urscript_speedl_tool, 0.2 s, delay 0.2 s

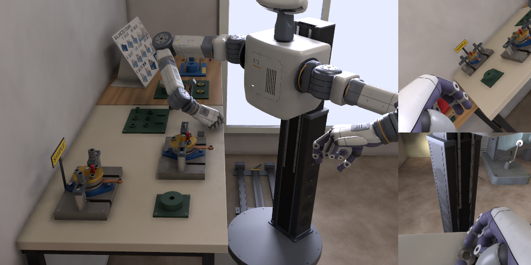R 56 842 1610, 22 82 53, 92 0 -38, 11, tips 18 28 107, 18 63 108, 6 43 72, -10 40 63, -21 39 57. L 314 562 868, -29 95 11, 89 31 -32, 38, tips 15 -20 124, 24 -73 125, 6 -73 125, -10 -40 66, -22 -39 59. Camera 842, -1 48 88, 100 1 0

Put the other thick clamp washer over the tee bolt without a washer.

speedl(in_tool([0.038, -0.001, -0.060, 0.00, 0.00, 0.00]), a=5) # right
rq_move(255) # right
set_thumb([0.000, 0.000, 0.000]) # right
set_index([0.000, 0.000, 0.000]) # right
set_middle([0.000, 0.000, -0.007]) # right
set_ring([0.000, 0.002, -0.006]) # right
set_little([-0.002, 0.002, -0.007]) # right
speedl(in_tool([0.000, 0.000, 0.000, 0.00, 0.00, 0.00]), a=5) # left
rq_move(154) # left
set_thumb([0.000, 0.000, 0.000]) # left
set_index([0.000, 0.000, 0.000]) # left
set_middle([0.000, 0.000, 0.000]) # left
set_ring([0.000, 0.000, 0.000]) # left
set_little([0.000, 0.000, 0.000]) # left
